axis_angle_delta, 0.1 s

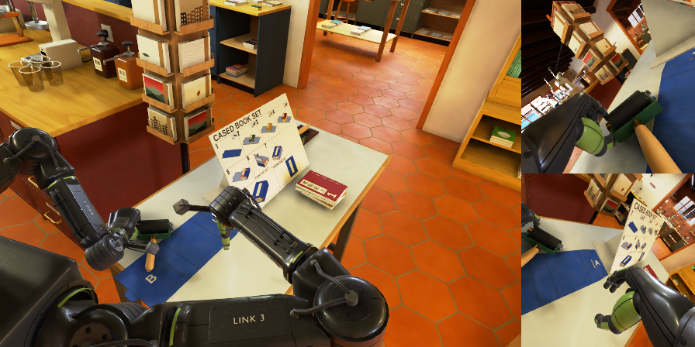R 418 -245 141, 0 0 -100, 96 27 0, 50, tips 15 14 124, 24 79 126, 6 80 126, -10 40 66, -22 40 59. L 451 54 22, 45 20 -87, -83 -26 -50, 13, tips 15 -29 123, 15 -70 125, 7 -45 64, -10 -43 56, -22 -41 51. Base. Camera -120 -442 778, 77 18 -61, 28 -96 7

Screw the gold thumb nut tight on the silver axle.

right position: 0.0 0.0 0.0; thumb: 0.0 0.0 0.0; middle: 0.0 0.0 0.0; ring: 0.0 0.0 0.0; little: 0.0 0.0 0.0
left position: 0.0 0.0 0.0; gripper: 1.6; thumb: 0.0 0.2 0.1; index: 0.0 -0.1 0.0; middle: 0.0 0.1 0.4; ring: 0.0 0.1 0.2; little: 0.0 0.1 0.1
base: 0.0 0.0 0.0
